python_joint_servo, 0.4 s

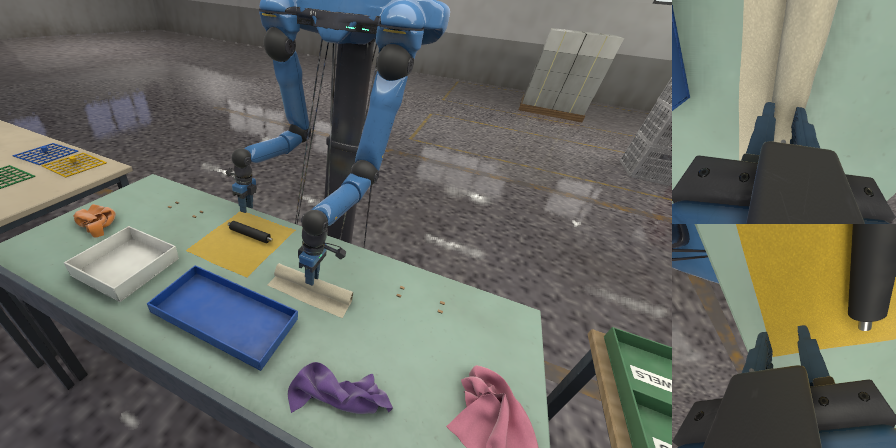R joints 14 -23 114 0 -91 -104, 282 -265 51, 1 0 -100, 100 0 1, 32. L joints -5 13 78 0 -91 -85, 513 177 53, 0 0 -100, -100 0 0, 22. Torso joints 790. Base. Camera 1198 520 824, -75 -31 -58, -42 90 8
right.servo_j([0.242, -0.409, 1.996, 0.003, -1.584, -1.810])
right.gripper.move(0.032)
left.servo_j([-0.091, 0.225, 1.362, -0.003, -1.586, -1.483])
left.gripper.move(0.022)
torso.move(0.790)
base.move(0.000, 0.000, 0.000)

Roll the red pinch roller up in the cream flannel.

right.servo_j([0.241, -0.408, 1.996, 0.003, -1.585, -1.809])
left.servo_j([-0.086, 0.284, 1.276, -0.002, -1.558, -1.487])
